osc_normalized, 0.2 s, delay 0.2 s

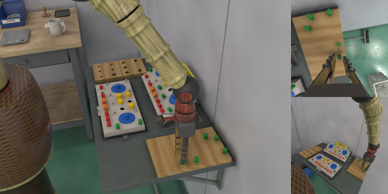R 684 -123 67, -1 0 -100, 4 -100 0, 26. Base. Camera 547 -825 848, 2 80 -60, 100 -6 -4

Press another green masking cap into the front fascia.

[0.001, 0.000, -0.051, 0.000, 0.000, 0.000, 0.61, 0.000, 0.000, 0.000]
